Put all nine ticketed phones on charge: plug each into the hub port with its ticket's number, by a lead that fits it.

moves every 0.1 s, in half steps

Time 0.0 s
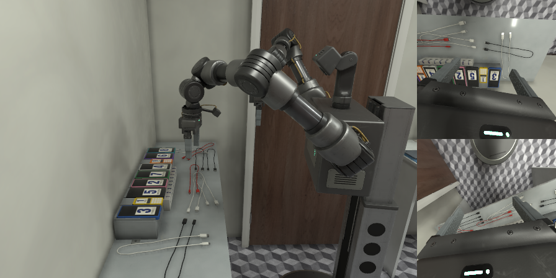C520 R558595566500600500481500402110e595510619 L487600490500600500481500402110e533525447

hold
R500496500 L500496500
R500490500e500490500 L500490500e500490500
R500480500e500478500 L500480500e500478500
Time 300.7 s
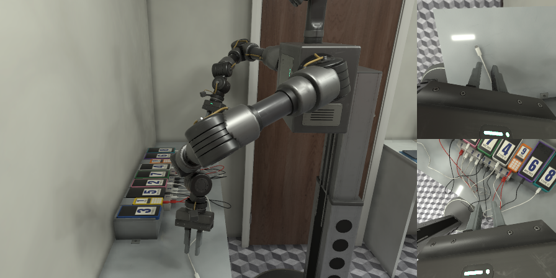C520 R500609588468589468429500571022e548522661 L487660429493595469402500522022e502557403

L504520494498444500500e485502531
L502518494498446500500
L504514496498454500500
L504512498498460500500
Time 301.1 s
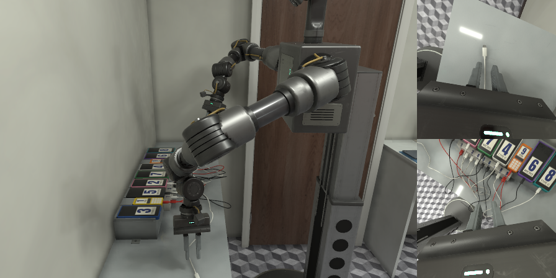C520 R500609588468589468429500571022e548522661 L488663428505594467401500485022e500558408

L502510498498470500500
L500506498500480500500e496498508
L502502498500490500500
L500500500500496500500
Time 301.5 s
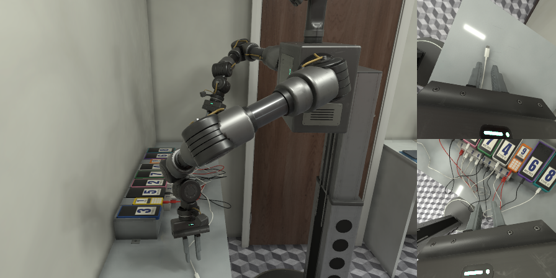C520 R500609588468589468429500571022e548522661 L488665428509594467404500472022e500559410

hold
hold
L505510486500498500500
L511522474500496500500
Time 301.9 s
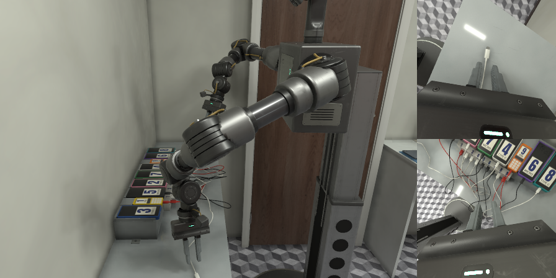C520 R500609588468589468429500571022e548522661 L489666426510594467404500471022e500560409

L513528469500494500500
L511526472500494500500
L509524478500494500500
L507522484
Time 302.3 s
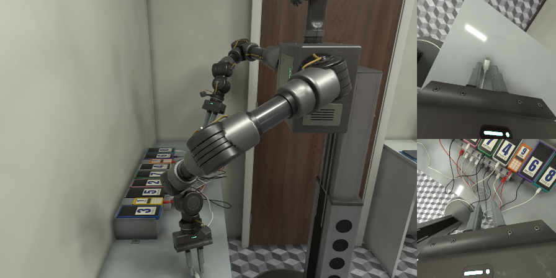C520 R500609588468589468429500571022e548522661 L491672421512594468406500467022e503563406

L504518492
L500514498
hold
hold
hold
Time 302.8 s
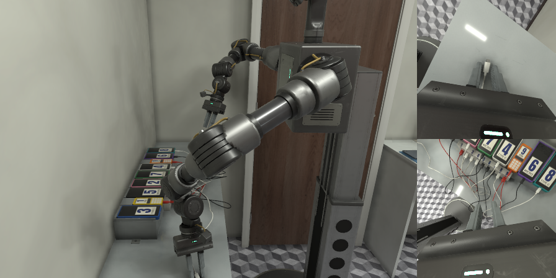C520 R500609588468589468429500571022e548522661 L491674420512594468406500467022e503565406

L502500500500500500478
hold
hold
hold
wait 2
